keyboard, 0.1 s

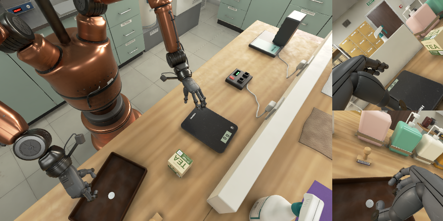R -228 564 92, 36 92 13, 36 0 -93, 23, tips 14 14 91, 14 64 91, 6 37 62, -8 34 55. L 107 580 412, 15 86 -49, -50 50 71, 81, tips 12 11 103, 17 -86 105, 3 -89 105, -11 -90 102. Camera 692, -1 83 55, 100 1 0

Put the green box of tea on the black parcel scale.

R> a1 r4 w1 x1 L> a6 r4 s21 q1 j2
